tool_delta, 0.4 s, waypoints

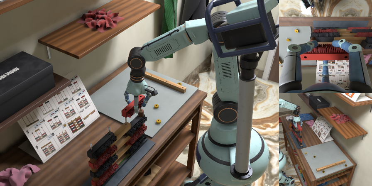R -18 990 1179, -1 100 0, -91 -1 -42, 51, tips 0 -32 146, 27 13 145, -33 19 147. Base. Camera 1289, 0 61 79, 100 1 0

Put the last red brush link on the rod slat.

R500500530500500500485t500504499i493500499m512494497 B500500500
